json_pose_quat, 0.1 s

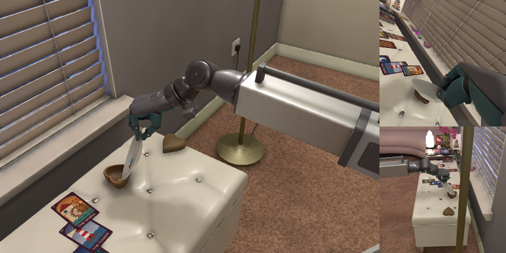R 830 246 164, 18 19 -97, 73 63 26, 0, tips 15 40 121, 24 50 120, 7 50 124, -8 28 69, -16 29 62. Camera 294 622 700, 54 -57 -62, -73 -69 -1
{"arm": {"position": [0.830, 0.246, 0.164], "rotation": [0.043, 0.411, 0.902, 0.123], "gripper": 0.000, "thumb": [0.015, 0.040, 0.121], "index": [0.024, 0.050, 0.120], "middle": [0.007, 0.050, 0.124], "ring": [-0.008, 0.028, 0.069], "little": [-0.016, 0.029, 0.062]}}

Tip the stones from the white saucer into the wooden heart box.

{"arm": {"position": [0.843, 0.259, 0.171], "rotation": [0.012, 0.415, 0.909, 0.046], "thumb": [0.021, 0.076, 0.099], "index": [0.019, 0.036, 0.113], "middle": [0.004, 0.030, 0.110], "ring": [-0.008, 0.028, 0.066], "little": [-0.015, 0.029, 0.064]}}
